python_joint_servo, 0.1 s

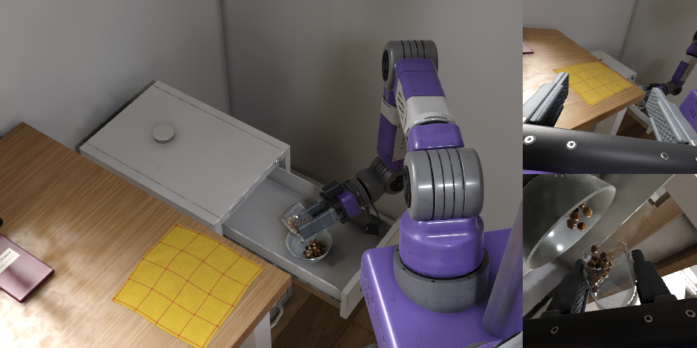R joints 98 70 5 98 66 71 -153, 209 -422 87, 93 30 -23, -14 83 54, 53. L joints 21 40 4 113 63 73 31, 421 56 387, 3 -100 -9, -100 -3 5, 94. Torso joints 109. Camera 409 611 1452, -8 -66 -75, -99 16 -4
right.servo_j([1.713, 1.219, 0.091, 1.716, 1.157, 1.245, -2.668])
right.gripper.move(0.053)
left.servo_j([0.362, 0.703, 0.073, 1.964, 1.100, 1.266, 0.537])
left.gripper.move(0.094)
torso.move(0.109)

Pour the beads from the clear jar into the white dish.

right.servo_j([1.727, 1.233, 0.099, 1.703, 1.143, 1.263, -2.715])
right.gripper.move(0.047)
